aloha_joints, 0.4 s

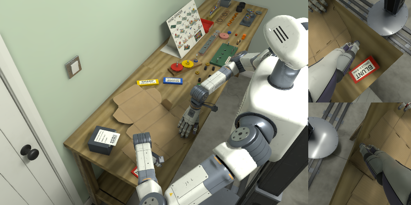R joints 35 47 -76 118 46 -75 -7, 323 -161 41, -11 -46 -88, 21 86 -47, 31, tips 55 104 74, 27 143 96, 4 156 99, -18 144 98, -40 123 85. L joints 46 51 -74 106 64 -75 -51, 424 247 66, 13 49 -86, 21 83 51, 30, tips 55 -104 74, 27 -144 96, 4 -153 102, -18 -145 98, -40 -121 88. Torso joints 872. Base. Camera 130 730 1136, 31 -61 -73, -88 -47 2
[0.806, 0.885, -1.296, 1.846, 1.109, -1.306, -0.894, 0.31, 0.055, -0.104, 0.074, 0.027, -0.144, 0.096, 0.004, -0.153, 0.102, -0.018, -0.145, 0.098, -0.040, -0.121, 0.088, 0.611, 0.812, -1.324, 2.068, 0.799, -1.301, -0.116, 0.32, 0.055, 0.104, 0.074, 0.027, 0.143, 0.096, 0.004, 0.156, 0.099, -0.018, 0.144, 0.098, -0.040, 0.123, 0.085, 0.872, 0.000, 0.000, 0.000]

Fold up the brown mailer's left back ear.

[0.806, 0.883, -1.297, 1.837, 1.110, -1.306, -0.899, 0.30, 0.055, -0.104, 0.074, 0.027, -0.144, 0.096, 0.004, -0.153, 0.102, -0.018, -0.144, 0.097, -0.040, -0.120, 0.088, 0.578, 0.816, -1.340, 2.006, 0.780, -1.246, -0.148, 0.20, 0.055, 0.104, 0.074, 0.027, 0.143, 0.096, 0.004, 0.152, 0.102, -0.018, 0.144, 0.098, -0.040, 0.122, 0.085, 0.871, 0.000, 0.000, -0.001]
